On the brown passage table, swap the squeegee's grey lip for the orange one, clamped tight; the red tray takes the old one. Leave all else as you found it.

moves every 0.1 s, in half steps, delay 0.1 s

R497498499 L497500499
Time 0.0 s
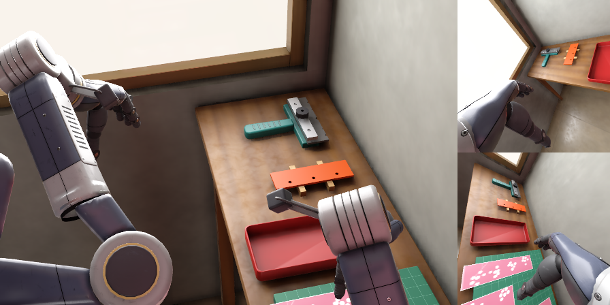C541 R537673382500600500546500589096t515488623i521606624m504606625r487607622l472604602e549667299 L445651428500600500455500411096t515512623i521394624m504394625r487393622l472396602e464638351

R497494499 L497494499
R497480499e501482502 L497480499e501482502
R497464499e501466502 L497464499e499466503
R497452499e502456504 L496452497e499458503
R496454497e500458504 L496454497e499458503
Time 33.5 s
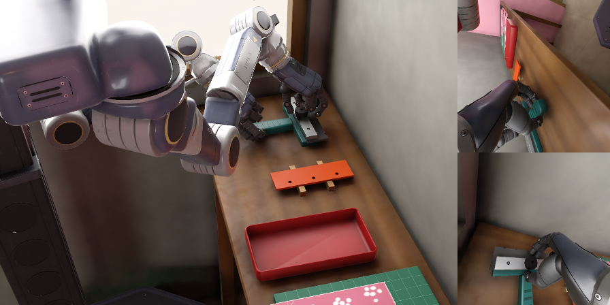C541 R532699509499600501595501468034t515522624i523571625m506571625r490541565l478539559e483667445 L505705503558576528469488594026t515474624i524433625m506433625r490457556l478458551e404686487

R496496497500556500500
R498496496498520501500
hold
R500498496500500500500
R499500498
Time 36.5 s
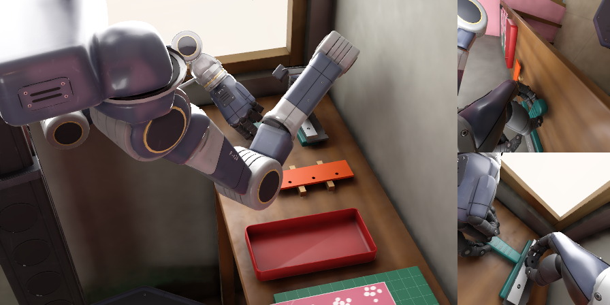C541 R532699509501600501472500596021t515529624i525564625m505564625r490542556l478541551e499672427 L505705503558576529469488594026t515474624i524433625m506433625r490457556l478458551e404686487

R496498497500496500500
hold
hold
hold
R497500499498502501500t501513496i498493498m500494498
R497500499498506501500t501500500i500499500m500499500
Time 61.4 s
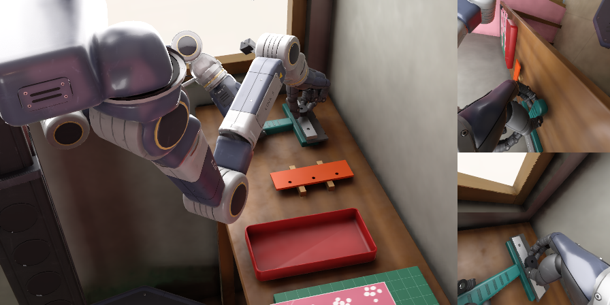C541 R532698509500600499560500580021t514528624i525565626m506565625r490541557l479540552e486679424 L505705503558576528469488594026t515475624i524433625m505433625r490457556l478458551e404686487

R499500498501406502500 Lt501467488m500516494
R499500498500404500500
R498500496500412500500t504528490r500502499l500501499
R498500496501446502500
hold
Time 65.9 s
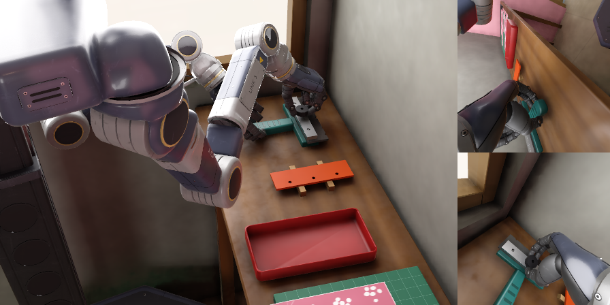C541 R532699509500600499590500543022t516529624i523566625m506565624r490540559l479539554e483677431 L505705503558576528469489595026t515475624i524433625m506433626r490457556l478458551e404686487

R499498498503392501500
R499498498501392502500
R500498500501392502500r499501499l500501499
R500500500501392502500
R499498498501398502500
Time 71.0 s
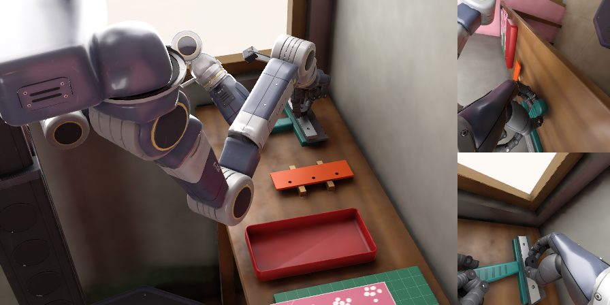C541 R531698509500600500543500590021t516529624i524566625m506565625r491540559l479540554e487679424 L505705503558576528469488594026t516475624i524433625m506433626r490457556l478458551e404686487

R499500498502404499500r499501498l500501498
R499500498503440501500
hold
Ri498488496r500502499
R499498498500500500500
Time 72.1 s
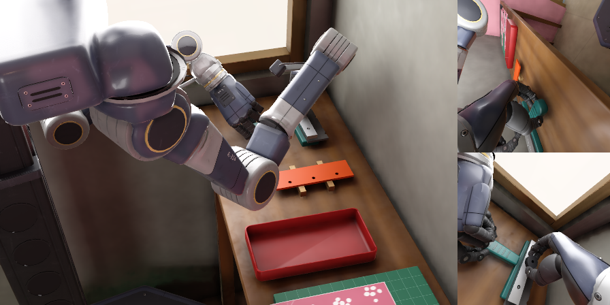C541 R532696509500600501479499598021t515529624i524566625m506565625r490543556l478541551e498673427 L505705503558576528469488594026t516475624i524433625m506433626r490457556l478458551e404686487

R499484498
hold
R497498499
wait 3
R502498490500512500500 Lt501467488i498519494m500517493
R504498482500526500500
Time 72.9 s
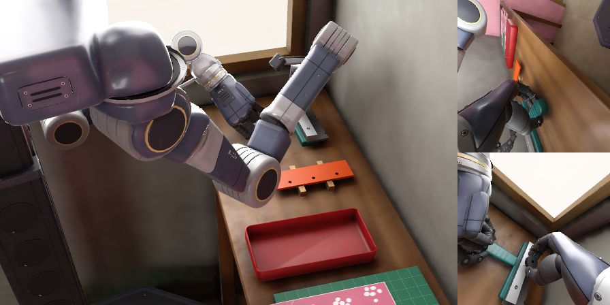C541 R532693509500600501479499598021t515529624i524566625m506565625r490543556l478541551e499672428 L505705503558576528469488594026t516475624i524433625m506433626r490457556l478458551e404686487

R509498473500540500500
R511496468500550500500
R511496465500558500500
R513496464500560500500
R512496462500560500500
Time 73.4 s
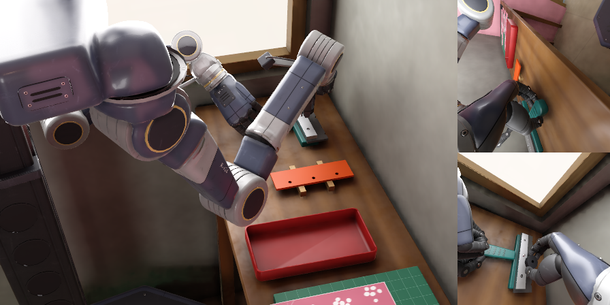C541 R534693502500600501519499598021t515529624i524566625m506565625r490543556l478541551e492678422 L505705503558576528469488594026t516475624i524433625m507434626r490457556l478458551e404686487

R512496462500560500500
R511496463500560500500
R511496465500560500500
R513496464500560500500
R512498462498560501500
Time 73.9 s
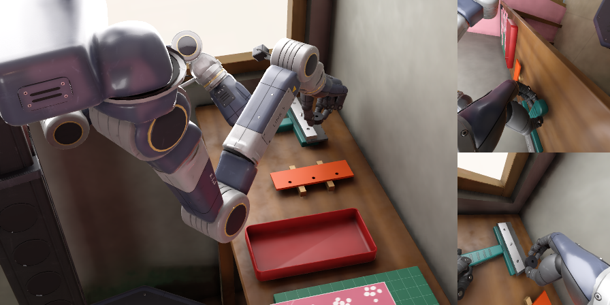C541 R538692493500600502566499575021t515529624i524566625m506565625r490543556l478541551e484682417 L505705503558576528469488594026t516475624i524433625m507434626r490457556l478458551e404686487

R511496465498560501500
R510500466500558500500
R509518473500544500500
R506540481500530500500
R502554490
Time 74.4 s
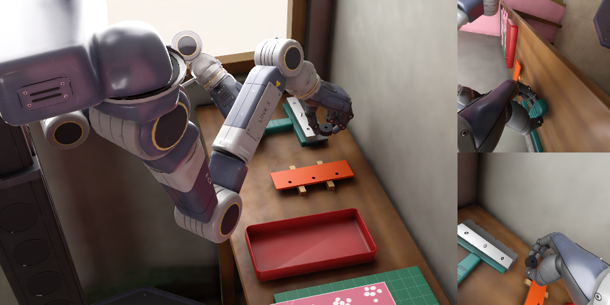C541 R542693483500600502597499526021t515529624i524566625m506565625r490543556l478541551e482683418 L505705503558576528469489594026t516475624i524433625m507434626r490457556l478458551e404686487

R500558496499504498500
R498548496
R497530499
R497514499
Rt501524491i498487495m500490496l500501500 Lt502466487m498516493
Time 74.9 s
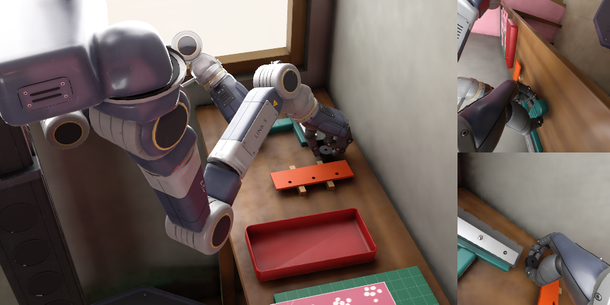C541 R542706482501600501598499519021t515529624i524566625m506565625r490543556l478541551e478685413 L505705503558576528469488594026t516475624i524434625m507434626r490457556l478458551e404686487

hold
hold
hold
Rt500512496i499493498m500494498
Rt500499500i500499500m500499500
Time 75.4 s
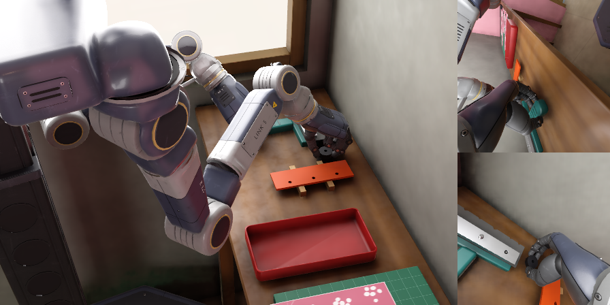C541 R542707482501600501598499519021t515530624i524566625m506565625r490543556l478542551e478685413 L505705503558576528469488594026t516475624i524433625m506434625r490457556l478458551e404686487

Rt500498500i500501500m500501500
Rt500498500i500503500m500503500
Rt500498500i500504500m500504500
Rt500492500i500508500m500508500r500499502l500499501
Rr500496504l501498505
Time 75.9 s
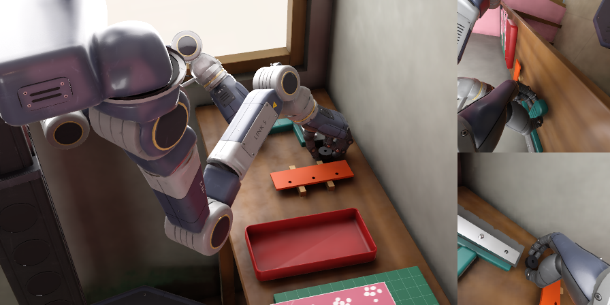C541 R542707482501600501598499519029t515526624i524570625m506569625r490543556l478542551e478685413 L505705503558576528469488594026t516475624i524433625m506434625r490457556l478458551e404686487

Ri499504500r500499505l500499503
Rr500499503l501498505
Rr500501504l500500503
hold
Rr500501503l500500502
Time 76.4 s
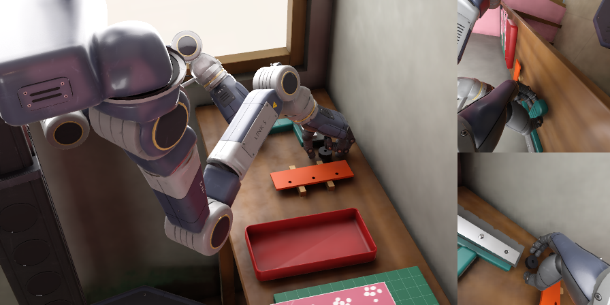C541 R542707482501600501598499519042t515519624i524575625m506575625r490541562l478540557e478685413 L505705503558576528469488594026t516475624i524433625m506434625r490457556l478458551e404686487

R499498498r500500502
hold
R499486498r500499501l501500501
R500466500498500501500r500499501
R496450511l501499501
R487442527498500501500
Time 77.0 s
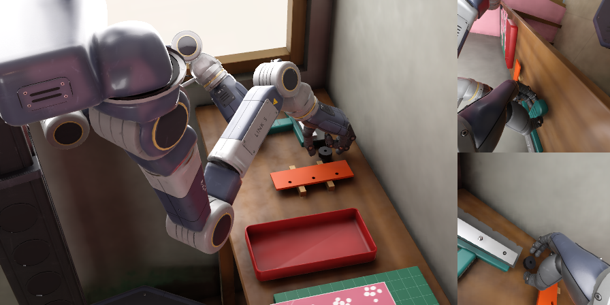C541 R542703482501600501598499519042t515518624i524575625m506575625r490541565l479540559e479684415 L505705503558576528469488594026t516475624i524433625m506434625r490457556l478458551e404686487

R481450539498500501500r500500501
R482468540
R488486529
R493494513
hold
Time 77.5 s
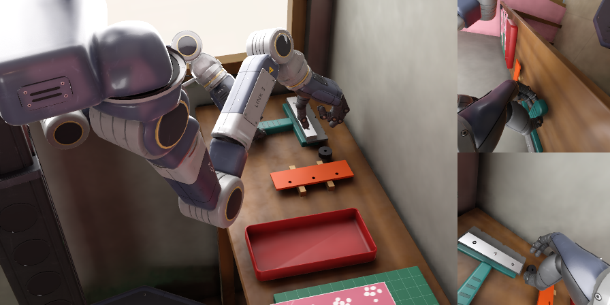C541 R539693491500600500598500519042t515518624i524575625m506575625r490540566l479539560e483680424 L505705503558576528469488594026t516475624i524433625m506434626r490457556l478458551e404686487

R499500498
hold
Rt500499501i500502501
Rt500493502i499509502m500491497
Rt500482502i496520502m499476480
Rt500475499i494525499m500470459
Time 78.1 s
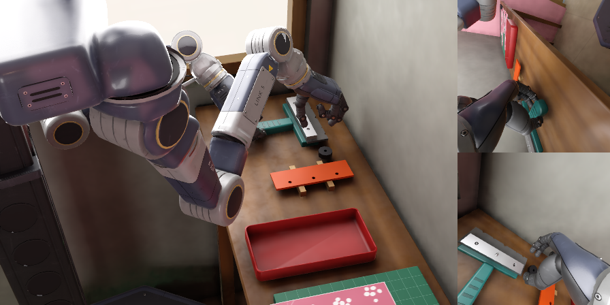C541 R538693492500600500598500519043t515518624i524577626m506575625r490540566l479539560e483680424 L505705503558576528469488594026t516475624i524433625m506434625r490457556l478458551e404686487

Rt500478497i493520496m501480459
Ri495510497m501493476
Rm501498491
Rm500500495
Rt500499500
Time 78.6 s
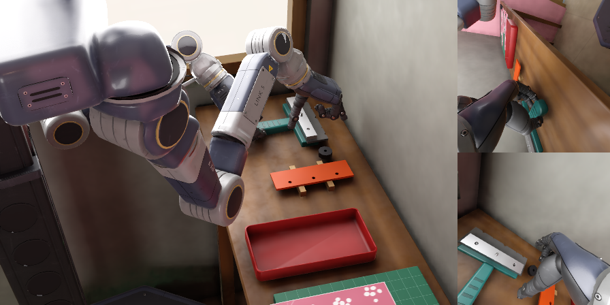C541 R538693492500600500598500519070t515489623i515605624m506543579r490540566l479539560e483680424 L505705503558576528469488594026t516475624i524433625m506434625r490457556l478458551e404686487

R498498501t500510501i500495501m500501497
R493496513500498500500t500516501i500488501
R485494528t501514499i500488501
R477492543500496500500t500510494i500492499
R474494551500494500500t501511486i500491489
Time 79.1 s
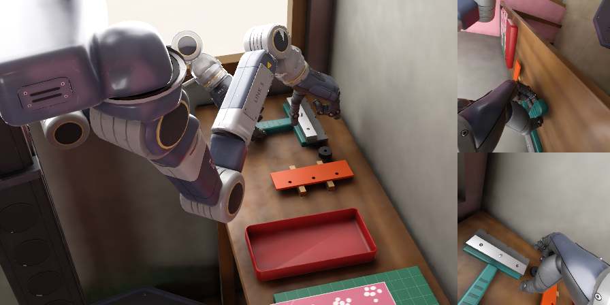C541 R537692495500600500598500520050t515503624i515592626m506544574r490540566l479539560e484679426 L505705503558576528469488594026t516475624i524433625m506434625r490457556l478458551e404686487

R480508539t500510484i500490484
R488522522t501510488i501490484
R495524507t500505494i501491491
R497522499502498499500t500503499i500497497
Rt500504500i500496500
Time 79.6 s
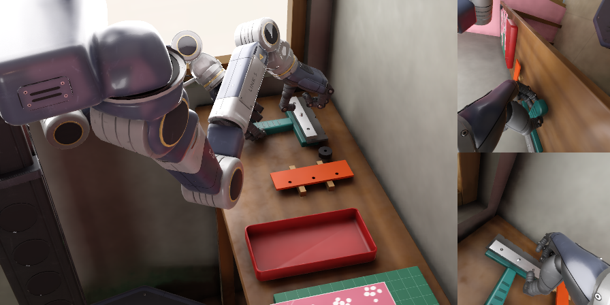C541 R533696504500600499597500522027t516518607i516576608m506544574r490540566l479539560e484677430 L505705503558576528469488594026t515475624i524433625m506434625r490457556l478458551e404686487

R499502498t500502500i500498500r500500499
Rt501505499i501495498m500500498r500500498l500501498
Rt500499500i500498499m499500500r499500500l500501500
Rt500503499i501495498m500500499r500500499l500500499
Rt500500501i500501501m500500501r500500501l500500501 Lt503466487i497519493
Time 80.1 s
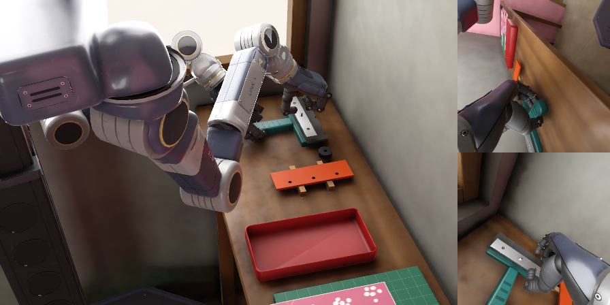C541 R533697504500600500597500523020t517522606i517571607m506544573r490540565l479539559e483678429 L505705503558576528469488594026t515475624i524433625m506434625r490457556l478458551e404686487

Rt500503499i500497500m501500500r500500499l500499500
Rt500499500i499502501m500500501r500500501l500500501
R499502498
R498514496500502500500
R498526496
R498530496501502502500
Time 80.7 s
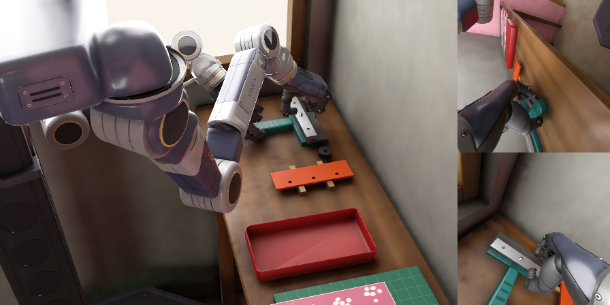C541 R533699504500600500597500523020t516522606i517571607m506543574r490540566l479539560e483678429 L505705503558576528469488594026t516475624i524433625m506434625r490457556l478458551e404686487

R499530498
R499528498500502500500
R498522496
R498512496
R499502498i500501501
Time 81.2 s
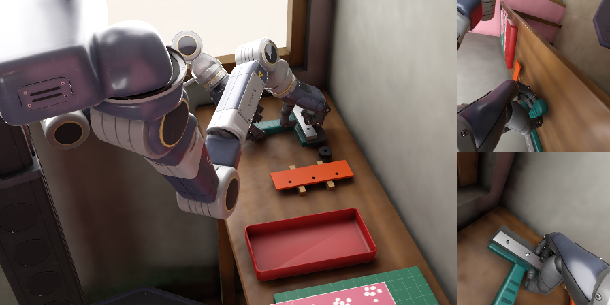C541 R533707503499600500598501521020t516522606i517571607m506543574r490540566l479539560e482679427 L505705503558576528469488594026t516475624i524433625m506434625r490457556l478458551e404686487

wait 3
Rt501504500i500496501
Rt501511500i501489501
R499500498500500500500t501511500
Rt500501500i500499500l500500499
Rt501504497i501497497m500500497r500500498l500500498
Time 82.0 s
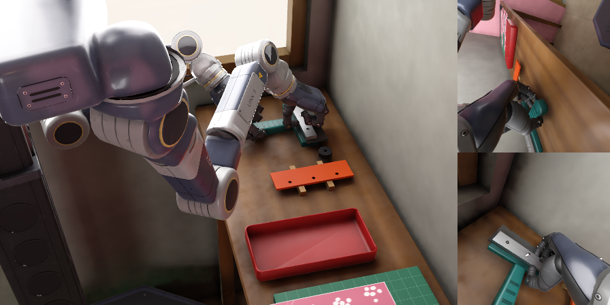C541 R533707504500600500598500521011t517528606i518565607m506543574r490540566l479539560e482680427 L505705503558576528469488594026t516475624i524433625m506434625r490457556l478458551e404686487

Rt501510494i502491494r500500497l501500497
Rt501512494i502489494m500500497r500500497
R497500499t501513495i502487494m500500497r500500497l501501497
Rt501515494i502486494m500500497r500500497
Rm500500497r500500497l500500498
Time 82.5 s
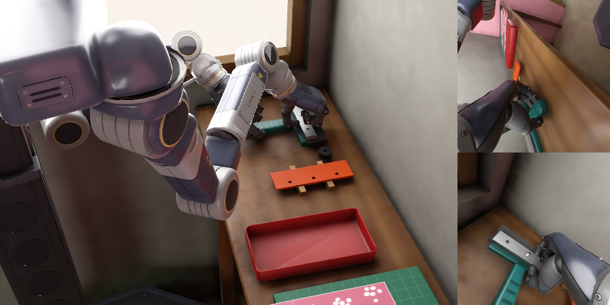C541 R533707504500600500598500521010t517529606i518565606m506544570r490540563l479539556e482680427 L505705503558576528469488594026t516475624i524433625m506434625r490457556l478458551e404686487

Rm500500497r500500497l500500498
R499500498
R499494498i503485493m500500497r500501497l500501498
R499486498
R499478498
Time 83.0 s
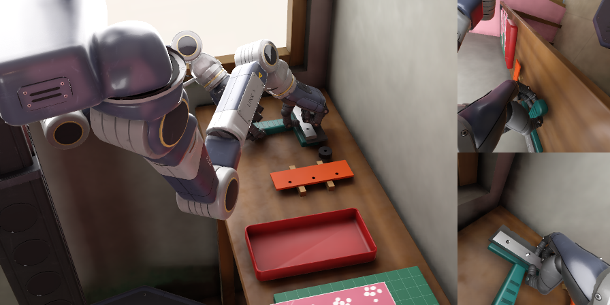C541 R533707504500600500598500521009t517530606i518565607m506544566r490540558l479540553e482680427 L505705503558576528469488594026t516475624i524434625m506434625r490457556l478458551e404686487

R499472498m500501498r499501499l500501499
R499470498
R497472499
Rr500501499l500500499
R499494498
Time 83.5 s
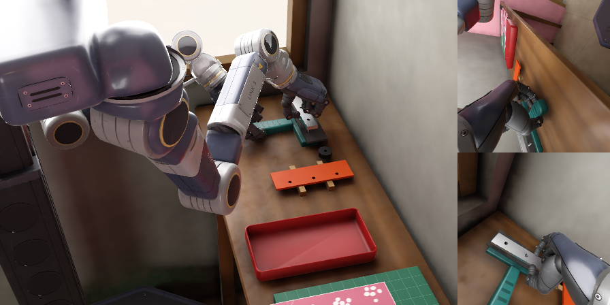C541 R533701504500600500598500521010t517530607i518564608m506545563r490542557l478542552e483678429 L505705503558576528469488594026t516475624i524433625m506434625r490457556l478458551e404686487

hold
hold
hold
R501498479
R501496457503500501500
R501496432
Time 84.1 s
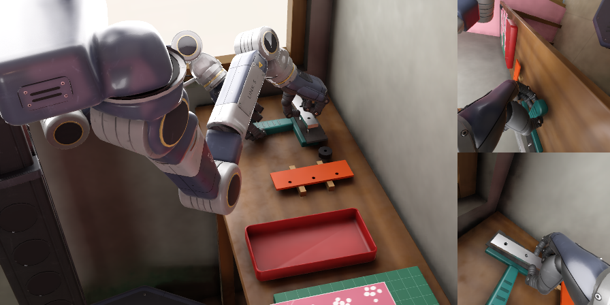C541 R533699502500600500598500521010t517530607i518564608m506545563r490542556l478542551e483679428 L505705503558576528469488594026t516475624i524433625m506434625r490457556l478458551e404686487

R501494414504500503500
R501494405505500502500
R501494401504500500500
R495494406503500501500
R484496414504500503500
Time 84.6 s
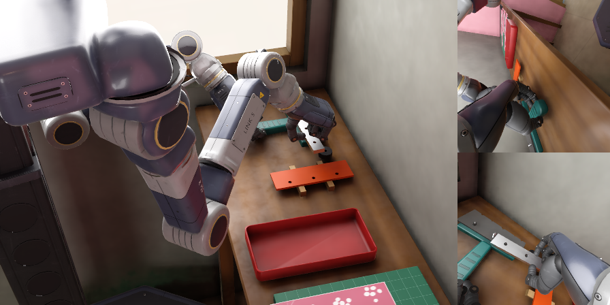C541 R533698479499600504598500521009t517530607i518564608m506545563r490542556l478542551e476686411 L505705503558576528469488594026t516475624i524433625m506434625r490457556l478458551e404686487

R464496429
R443498446501500502500
R423498463
R410500474500500500500
R405500476
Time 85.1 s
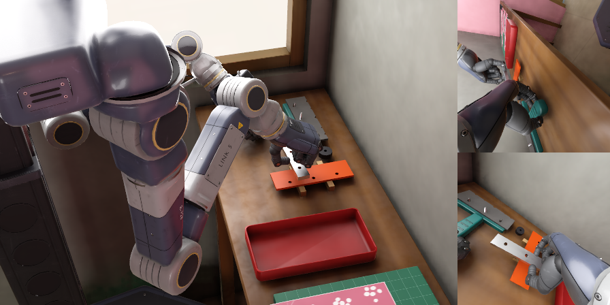C541 R524698462497600506598501521010t517530607i518564608m506545563r490542556l478542551e464688395 L505705503558576528469488594026t516475624i524433625m506434625r490457556l478458551e404686487

R406504478501500502500
R427522483
R454540489
R478550496
R493552499
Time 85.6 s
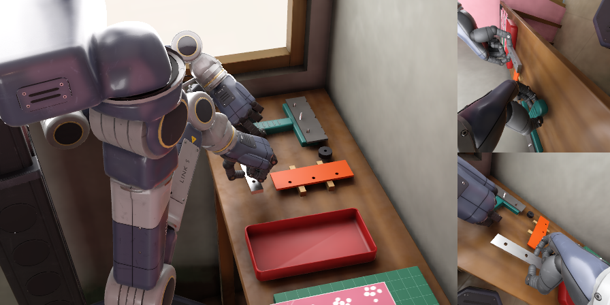C541 R501701457497600507598501521010t517530607i518564608m506545563r490542556l478542551e456686379 L505705503558576528469488594026t516475624i524433625m506434625r490457556l478458551e404686487

R497542499 Lt502466487m500515494
R499528498
R499512498
hold
hold
